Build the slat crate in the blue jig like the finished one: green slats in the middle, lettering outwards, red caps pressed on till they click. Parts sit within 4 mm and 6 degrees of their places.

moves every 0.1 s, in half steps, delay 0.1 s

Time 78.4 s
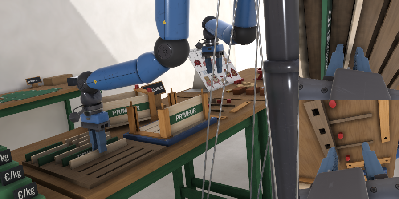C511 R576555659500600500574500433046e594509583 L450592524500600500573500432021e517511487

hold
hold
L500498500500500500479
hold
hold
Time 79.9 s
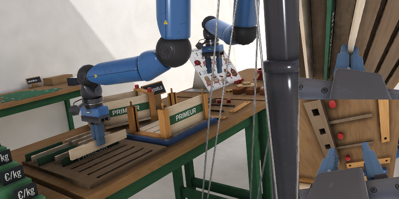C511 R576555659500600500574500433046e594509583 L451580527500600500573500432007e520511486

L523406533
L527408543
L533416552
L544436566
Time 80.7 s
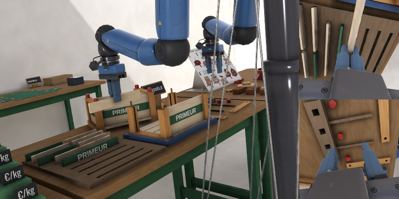C511 R576555659500600500574500433046e594509583 L470554555500600500573500432007e518511492

L559500591
L560500592
L560500589
L560500589
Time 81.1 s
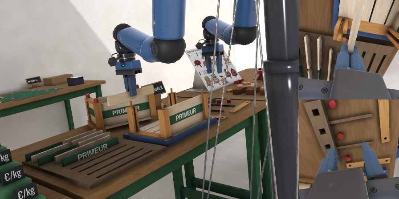C511 R576555659500600500574500433046e594509583 L483554574500600500573500432007e516509503

L559500591
L557500586
L552500578
L538504558
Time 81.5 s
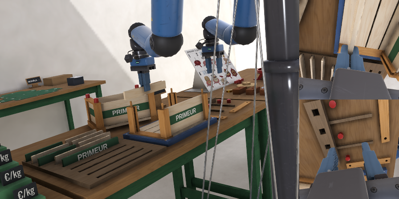C511 R576555659500600500574500433046e594509583 L496555593500600500573500432007e516504517

L523506536501498499500
L511504517
hold
hold
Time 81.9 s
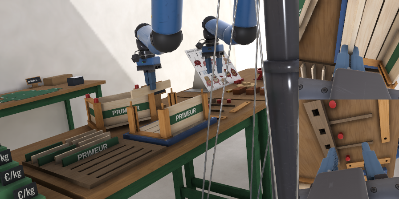C511 R576555659500600500574500433046e594509583 L499556599500600500574500432007e516503521

hold
L500504500
L500508500501500499500
L500512500503500497500
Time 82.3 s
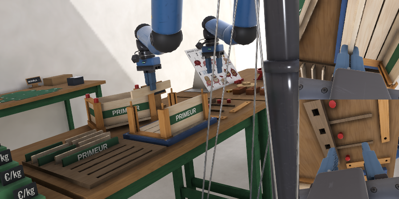C511 R576555659500600500574500433046e594509583 L499556598501600501574500432007e516503520

L499514499503500497500
L499516499
L501516499501500499500
L501516499
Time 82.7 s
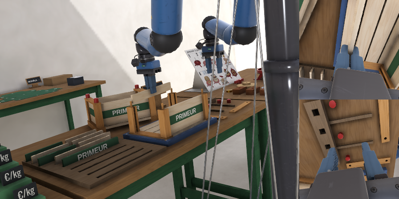C511 R576555659500600500574500433046e594509583 L499560598502600502574500432007e516503520

L500514500
L499510499
L497506497
L497504497
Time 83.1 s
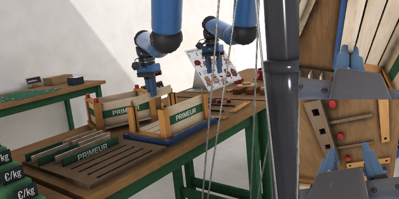C511 R576555659500600500574500433046e594509583 L499563598503600502574500432007e516503519

L497502497
L499502499
L500506500497500503500
L503510500
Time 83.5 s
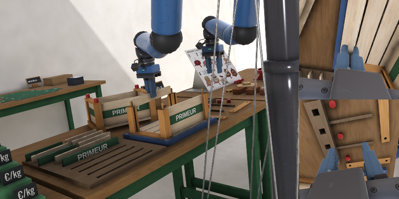C511 R576555659500600500574500433046e594509583 L498564598502600501574500432007e516503519

L503512500497500503500
L500508500
hold
hold
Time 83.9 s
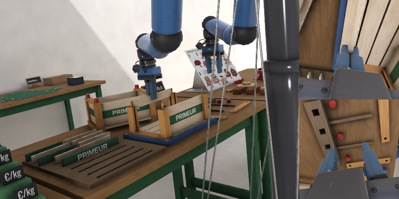C511 R576555659500600500574500433046e594509583 L499566598501600500574500432007e516503520

L501522501
L501546501
L500558500
L500562500
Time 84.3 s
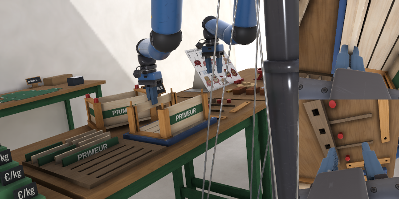C511 R576555659500600500574500433046e594509583 L499574598501600500574499432007e516502521

L501562499
L501558499
L500542500501500501500
L500528500
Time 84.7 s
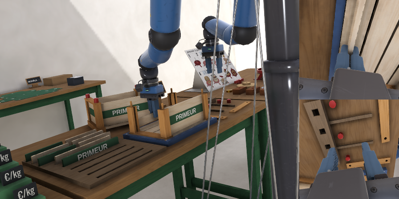C511 R576555659500600500574500433046e594509583 L499586598501600500574499432007e515501524

hold
L500502500
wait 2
L501500499500500500527
hold
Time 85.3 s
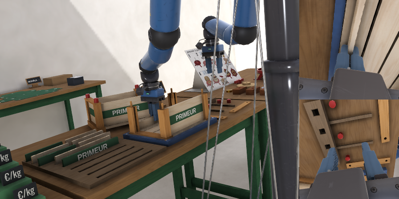C511 R576555659500600500574500433046e594509583 L499588598500600500574500432007e515500525

hold
hold
L500500500
hold
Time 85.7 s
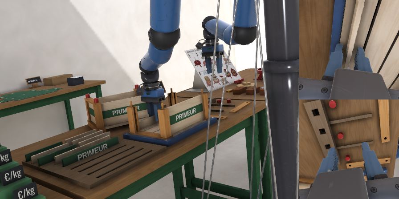C511 R576555659500600500574500433046e594509583 L499588598500600500574500432034e515500525

L499486501
L500464500
L500450480
L503446445
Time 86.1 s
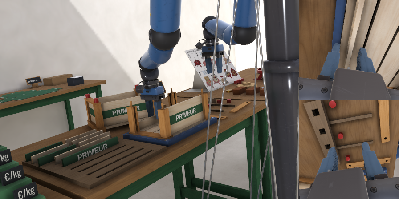C511 R576555660500600500574500433046e594509583 L499583598500600501574500432034e516503521

L506446420
L508446410
L505444407
L502446407
